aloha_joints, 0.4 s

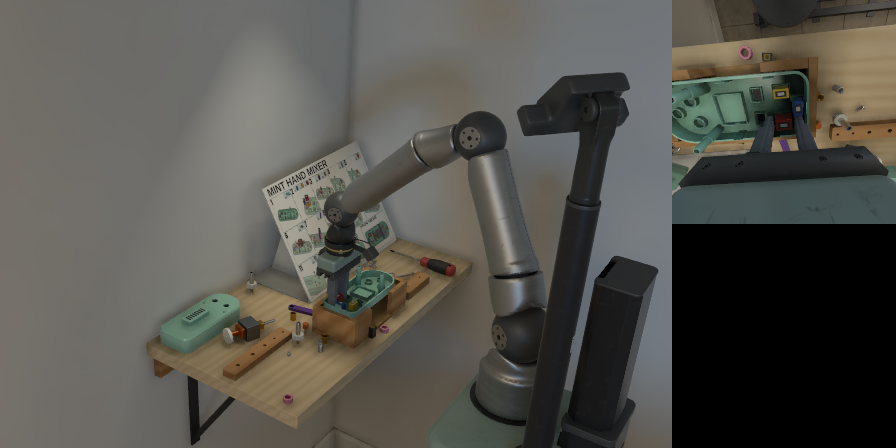R joints 33 25 32 113 -18 46 10, 494 -50 84, 0 0 -100, 1 100 0, 29. Torso joints 529. Base. Camera -376 1331 1080, 48 -75 -44, -83 -55 4
[0.576, 0.439, 0.566, 1.980, -0.321, 0.810, 0.178, 0.26, 0.529, 0.000, 0.000, 0.000]

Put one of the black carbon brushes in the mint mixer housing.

[0.588, 0.408, 0.579, 1.964, -0.294, 0.851, 0.156, 0.26, 0.529, 0.000, 0.000, 0.000]
